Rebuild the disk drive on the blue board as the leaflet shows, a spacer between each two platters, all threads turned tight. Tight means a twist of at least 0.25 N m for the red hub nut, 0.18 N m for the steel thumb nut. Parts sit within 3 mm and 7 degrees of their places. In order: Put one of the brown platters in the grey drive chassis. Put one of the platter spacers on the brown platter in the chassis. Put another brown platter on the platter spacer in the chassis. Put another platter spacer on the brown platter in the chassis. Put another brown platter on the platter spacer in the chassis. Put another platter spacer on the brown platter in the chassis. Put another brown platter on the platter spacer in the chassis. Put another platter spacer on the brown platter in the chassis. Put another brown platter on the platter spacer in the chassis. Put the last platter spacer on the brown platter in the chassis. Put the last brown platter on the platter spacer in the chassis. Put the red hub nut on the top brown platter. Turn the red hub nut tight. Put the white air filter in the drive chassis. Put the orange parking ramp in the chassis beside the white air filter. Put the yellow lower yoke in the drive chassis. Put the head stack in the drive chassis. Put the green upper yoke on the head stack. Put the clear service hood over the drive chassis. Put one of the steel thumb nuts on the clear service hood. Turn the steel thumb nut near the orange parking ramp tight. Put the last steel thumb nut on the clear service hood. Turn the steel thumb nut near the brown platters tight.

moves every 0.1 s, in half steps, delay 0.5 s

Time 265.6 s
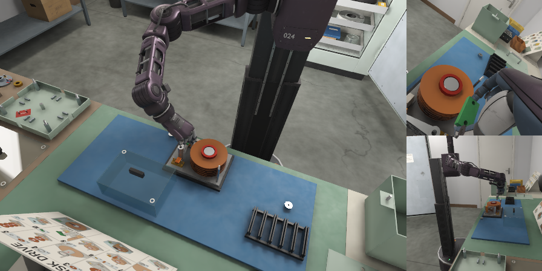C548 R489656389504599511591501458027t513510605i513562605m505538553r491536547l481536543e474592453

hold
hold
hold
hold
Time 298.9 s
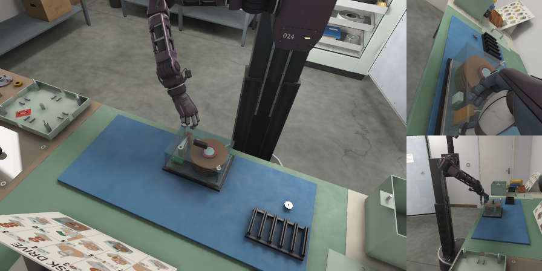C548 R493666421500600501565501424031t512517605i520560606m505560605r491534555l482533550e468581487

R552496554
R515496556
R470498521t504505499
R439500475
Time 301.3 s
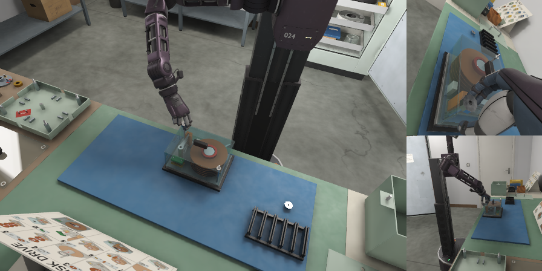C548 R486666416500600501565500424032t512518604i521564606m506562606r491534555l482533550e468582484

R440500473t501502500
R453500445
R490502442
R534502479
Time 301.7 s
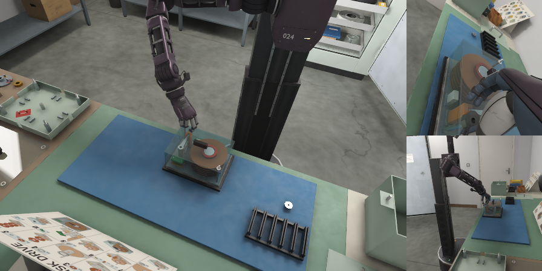C548 R494666418500600501565501424034t509514605i520560606m505560605r491534555l482533550e468582485

R565498526
R552496554
R515496556t507504500
R470498521t505505500
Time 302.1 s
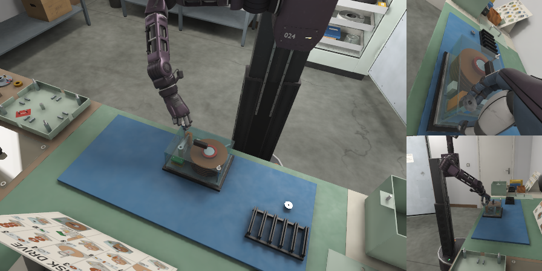C548 R487666418500600501565500424033t513518604i521564606m506563606r491534555l482533550e468582484

R440500473t501501500
R453502445
R491502445
R534500479
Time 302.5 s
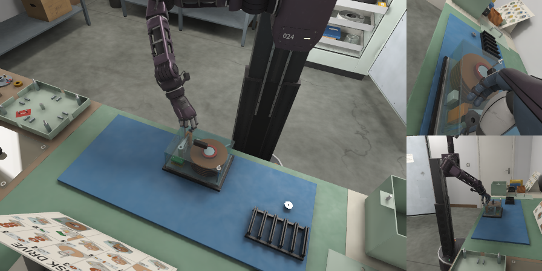C548 R493667416500600501565501424036t506512604i520560606m505560605r491534555l482533550e468582485

R566496525
R552496554
R515496558t509503501
R472496522t508506500
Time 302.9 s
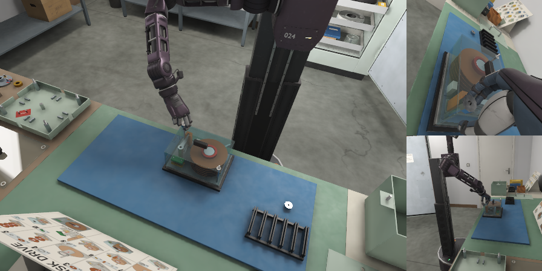C548 R486666416500600501565501424032t513518605i521563606m506562606r491534555l482533550e468582483

R441500474t502502500
R453502445
R489504444t499500500
R534502479
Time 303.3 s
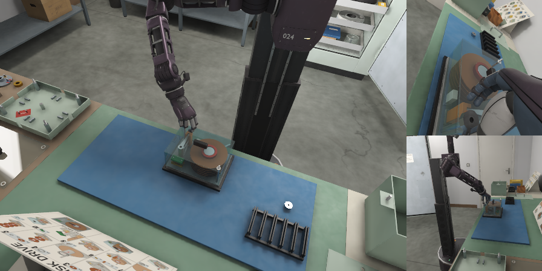C548 R492667416500600501565501424036t503512604i520560606m505560605r491534555l482533550e468582485

R566498525
R552496554
R515496558
R473496525t510506500
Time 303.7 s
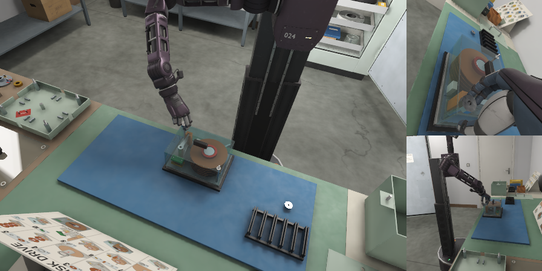C548 R486666416500600501565501424032t514518605i521563606m506562606r491534555l482533550e468582484

R441500474t502502500
R458502458
R500504476t499500500
R527504499
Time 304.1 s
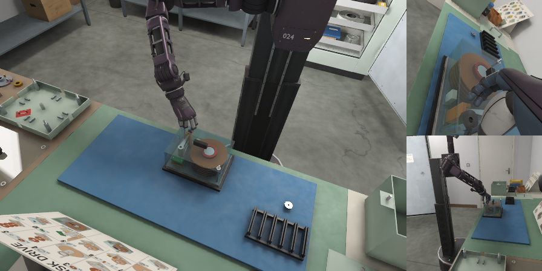C548 R493667417500600501565501424035t505513604i520560606m505560605r491534555l482533550e468582485

R523498507
hold
hold
hold
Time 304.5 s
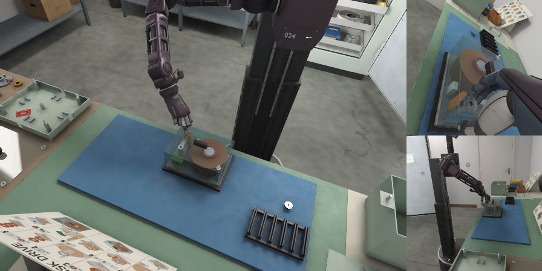C548 R487666417500600501565500424032t513518605i521563606m506562606r491534555l482533550e468582484

hold
R503500499t500505500i500494500m500495500
hold
Rt500505500i500494500m500495500
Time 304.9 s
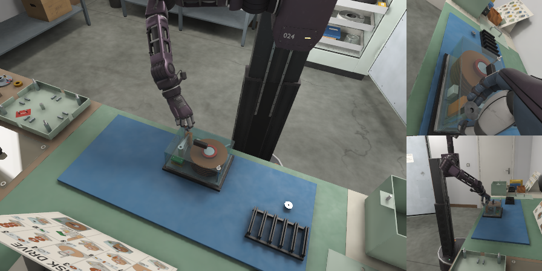C548 R490667417500600501565501424029t513518605i520560605m505560605r491534555l482533550e468582484

Rt499500500i500495500m500495500
Rt500507498i499496499m500497499
Rt502520494i499490497m500492497r500500498l500500498
Rt503531487i498486494m499488494l501500498
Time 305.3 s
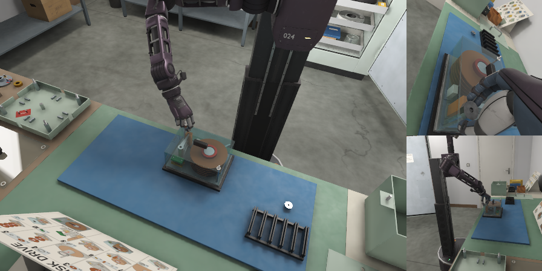C548 R490667417500600501565501424028t513519605i520559606m505559605r491534555l482533550e468582484

Rt504532486i498484494m499487494r500500498
Rt504532485i497483493m499486493r500500498l501501498
Rt504531486r500500498
Rr500500498l500500498
Rm500487494r500500498l500500498
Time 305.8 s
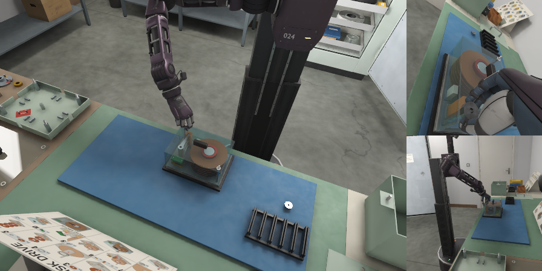C548 R490667417500600501565501424019t513522605i520554606m505554605r491534555l482533550e468582484

R503498499500504500500t504530487i497484494r500500498
R503498499500518500500t504529488m500488495r500500498l500500498
R503498499502534501500t504528489i497485495r500501498
R503498499502540501500t504527489m500489495r500501498l500501498
R503498499499540502500t505526490i496486495
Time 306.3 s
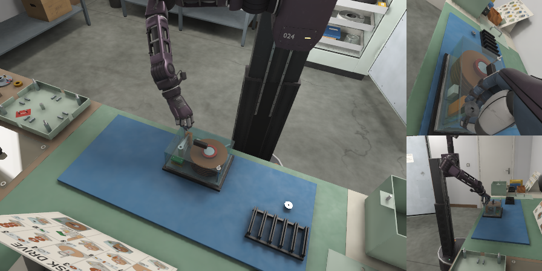C548 R490667417500600501565501424016t513524604i521553605m504553605r492534551l482533546e468582484

R503500499500538500500t507525491m500490496r500501499
R503500499500536500500t507516495i497490497m501494498r500501499l500501499
R503498499500534500500t509517495
R503498499500532500500t510520494i498490497m500492497
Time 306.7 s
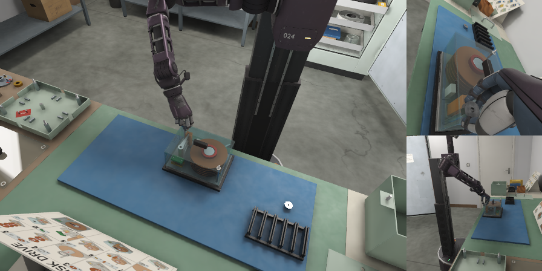C548 R490667417500600502555501417016t511524604i521553605m504553605r492534549l482533544e468581486

R503498499500528500500t511521493i498489496m499491496
R503498499500526500500t512523492m499490496
R503500499500526500500i498489496
R503498499500526500500t513523492i498488496
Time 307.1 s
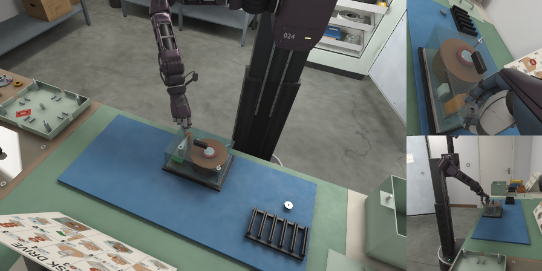C548 R490667417500600501529501404017t508524604i520553605m505553605r492536547l482535543e468581488

R504498500500524500500t513524491
R504498500500522500500
R504498500500520500500t515523491
R503498499500520500500
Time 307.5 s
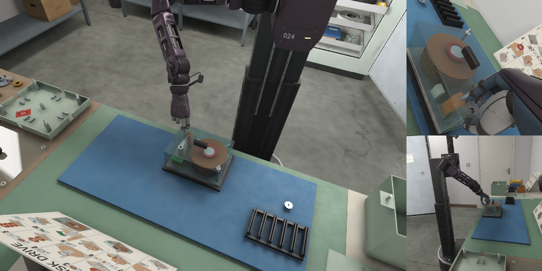C548 R490667417501600501510501400016t508524604i520552605m505553605r492536547l482535542e469581488

R503498499500520500500
R504498500500522500500
R504498500500520500500t516522492
R505498498500518500500
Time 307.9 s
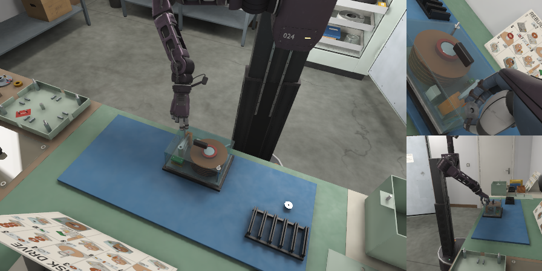C548 R490667417501600501494501400016t507524604i520552605m505553605r492536547l482535542e468581488

R504498500500516500500t515521493
R504498500500514500500t515520493i497489496m499491496
R505498498502510501500
Rt515519494
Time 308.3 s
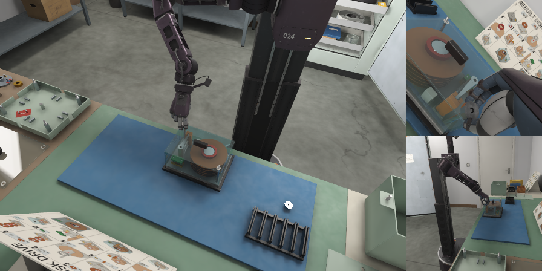C548 R489667417501600500481500402016t507524604i520552605m505553605r492536547l482535542e468581487

Rm500492497
hold
Rt511514496i498492497m500495498
Rt503504499i499498499m500499499
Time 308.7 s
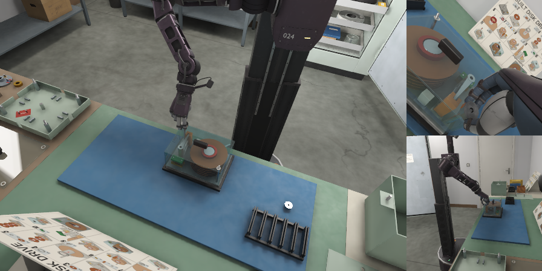C548 R489667417501600500471500404016t507524604i520552605m505553605r492536547l482535542e468582486

Rt500499500i500501500m500501500
Rt501497500i500504500m500503500
Rt502495500i500506500m500505500
Rt506493500i500509500m500509500r500498502l500499501
Rt507494500i500506500m501507500r500498505l500498504
Rt505498501i500503500m501503500r500499504l500499503
Rr500500503l501499505
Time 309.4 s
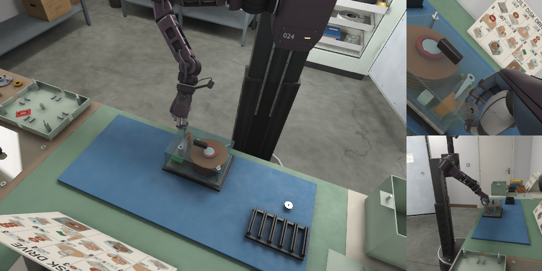C548 R489667417501600500470501405018t505523604i520553605m504554605r492536547l482535542e468582486

Rr500500502
R502500501l501499503
Rr500500502
Rl500500501
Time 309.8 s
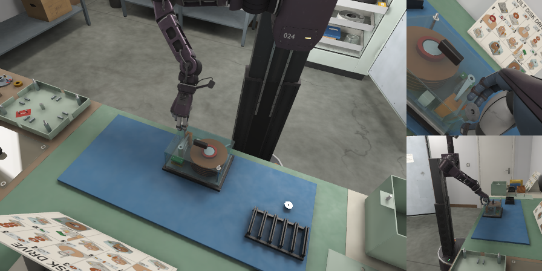C548 R490666417501600500470501405031t509517604i520561605m504560605r492535548l482534543e468582486

Rr500500502l500500501
hold
R502500501
hold
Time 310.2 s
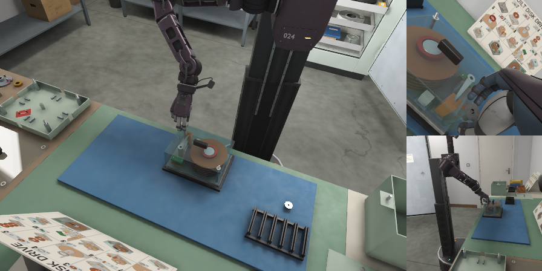C548 R490667417501600500470501405033t512516605i520562605m505562605r492534554l482532549e468582486

hold
R502500501500494500500
R500500500500472500500
R500500500500454500500
R503500499500462500500
R503500499
hold
Ri500499500
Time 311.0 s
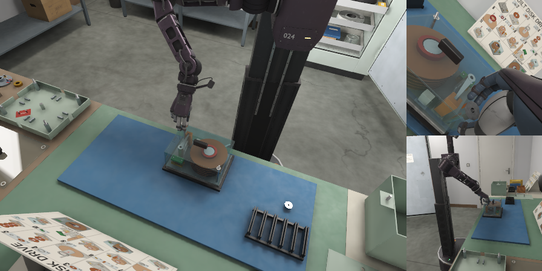C548 R490667417501600501470501405033t512516605i520562605m505562605r492534555l482532550e468582486

Rt501507500i500494500m500494500
Rt501504499i500497500m500498500
Rt501514497i499493499m500494499r500500499l500501499
Rt502524492i498488497m500489496r500500497l500500498
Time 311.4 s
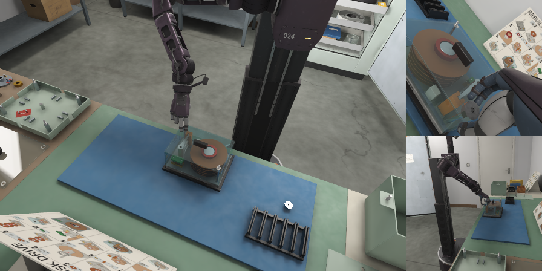C548 R490667417501600501494501400033t512516605i520562605m505562605r492534555l482532550e468581488

Rt503531487i498484495m500485494l501500498
R502498496l501500498
Rt503529487i499486495m499487495r500500498l501500498
Rt502529487r500500498l500500498
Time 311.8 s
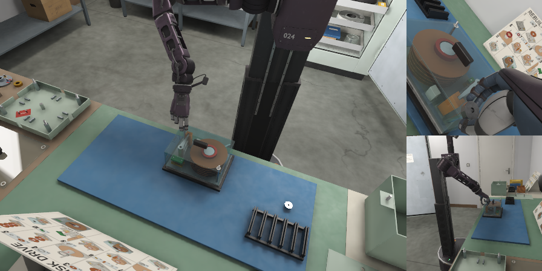C548 R490667417501600501494501400025t513520605i520558605m505558605r492534555l482532550e468581488

Rr500500498l500500498
Rr500500498l500500498
R502498496500502500500
R502498496500516500500r500501498l500501498
R502498496500530500500
R502498496500536500500
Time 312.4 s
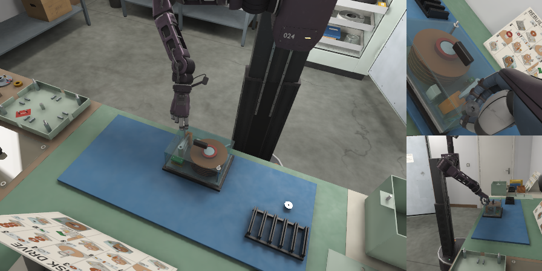C548 R490667417501600501494501400017t514525604i520554605m505555604r492534551l483533546e468581488

R502498496500536500500
R499498497499532502500t505529487m500487494r499501499l500501499
R499498497499530502500
R499498497500530500500
R499498497500528500500t509529487i497489496m499485493r500501499
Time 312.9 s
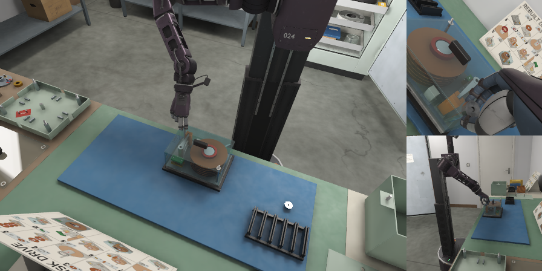C548 R490667417501600501484501401017t513525604i521554605m505555605r492534548l482534544e468581487

R496498498499524502500
R496498498499522502500t512529487m498484493
R496498498500522500500
R496498498500522500500t514530486
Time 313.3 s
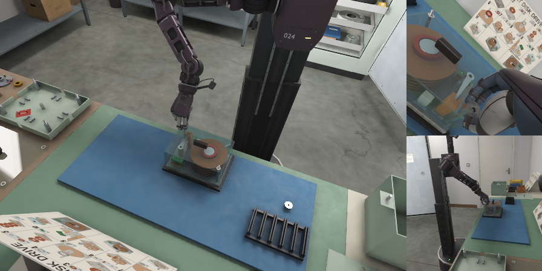C548 R490667417501600501462501408016t509525604i521553604m506556605r492535547l482535543e468583484

R498498499500522500500
R497498501499522502500
R498498499501522503500
R496498498502522501500t516530486e501502480
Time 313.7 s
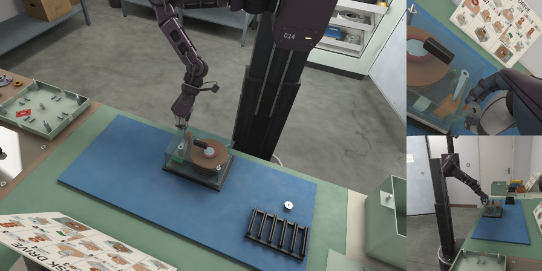C548 R490667417502600500447501415016t507525603i520552604m507556605r492536547l482535543e468584482

R496498500500520500500
R496498500499518502500
R496498500499518502500t517530485m499484492
R496498500500518500500
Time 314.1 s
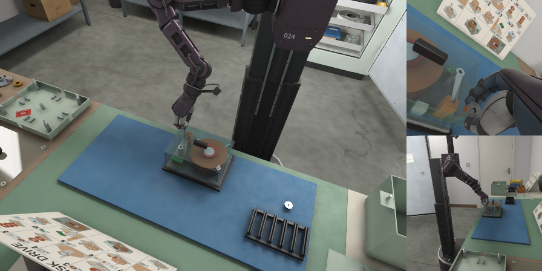C548 R490667417502600500436501423016t507526603i521552604m506556605r492536547l482535543e468585479

hold
hold
Rt513524490i498492497m498487495
Rt505508498i499497499m499495498
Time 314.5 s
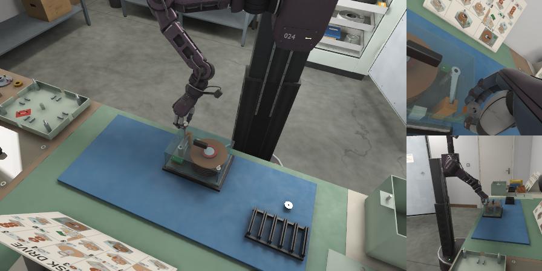C548 R490667417502600500428501431016t508526603i521552604m506556605r492536547l482535543e469586476

Rt500499500i500501500m500501500
Rt500497500i500504500m501503500
Rt501496500i500505500m501505500
Rt503493500i500508500m500506500r500499503l500500502
Rt504493501i499506501m500503501l500499503
Rt503496501i498504501r500498506l501498505
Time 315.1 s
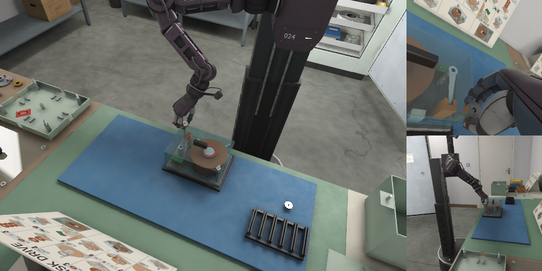C548 R490667417502600500423501436016t509525604i522552604m505556605r492536547l482535543e469586474

Rt502500500r500499503l500499503
hold
Rr500500502l500500501
Rm499500500
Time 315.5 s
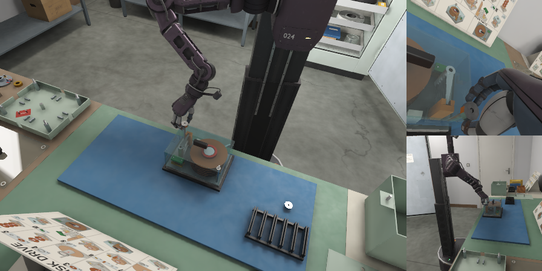C548 R489667417502600500422501437025t509520604i522556604m506560605r492536547l482535543e469586474

Rl500500501
R503494499t500497500i500504500m500503499r500500502l500500501
R504470500l500500501
R512446494500498500500m500503500l500500501
R545448471500486500500
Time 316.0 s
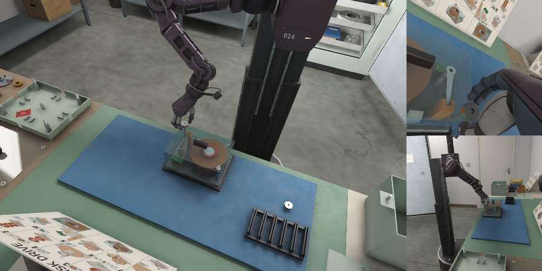C548 R489667417502600500422501437032t512517604i520561605m506562606r492534553l482533548e469586474

R578470444500472500500l501500501e509502431
R599496427502464501500e517514399
R603510423501462503500e525520392
R605518424500462500500e536524393
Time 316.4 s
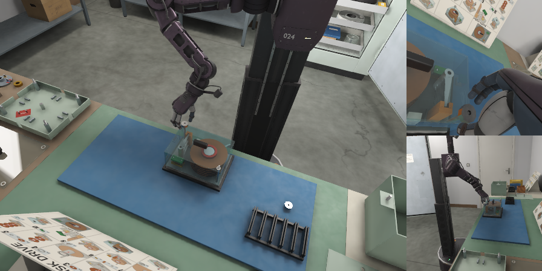C548 R490663417502600500422501437037t512515604i520565605m506564605r492534555l482533549e469585475

R604518426498462499500e541520400
R602518429498462499500e549518406
R605520428500462500500
R603520427500462500500
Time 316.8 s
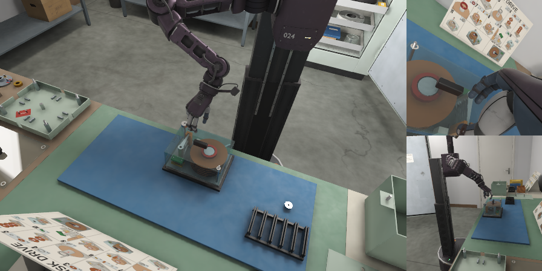C548 R505658405501600500436501423039t512514604i520565605m505566605r492534555l482533550e470585464

R604520426498462499500
R604518426498462499500e570514427
R603518427497462501500e576508430
R602518429497462501500e578508438
